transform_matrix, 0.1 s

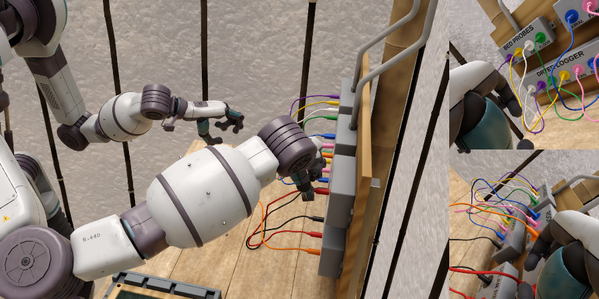R 756 -227 280, 35 11 -93, 27 94 21, 9, tips 24 37 133, 26 79 135, 9 54 93. L 567 158 181, 48 15 -87, -83 -24 -50, 21, tips 24 -29 133, 25 -88 135, 9 -54 93. Base. Camera 571 -1038 872, -1 85 -52, 100 2 0
right matrix: -0.898 0.268 0.348 0.756 0.323 0.940 0.111 -0.227 -0.297 0.212 -0.931 0.280; gripper: 0.009; thumb: 0.024 0.037 0.133; index: 0.026 0.079 0.135; middle: 0.009 0.054 0.093
left matrix: 0.277 -0.835 0.475 0.567 -0.961 -0.236 0.145 0.158 -0.009 -0.497 -0.868 0.181; gripper: 0.021; thumb: 0.024 -0.029 0.133; index: 0.025 -0.088 0.135; middle: 0.009 -0.054 0.093
base: 0.000 0.000 0.000

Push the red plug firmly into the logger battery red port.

right matrix: -0.898 0.266 0.349 0.759 0.322 0.940 0.112 -0.225 -0.299 0.213 -0.930 0.266; middle: 0.009 0.054 0.092
left matrix: 0.277 -0.835 0.475 0.567 -0.961 -0.236 0.146 0.158 -0.009 -0.497 -0.868 0.180; gripper: 0.022
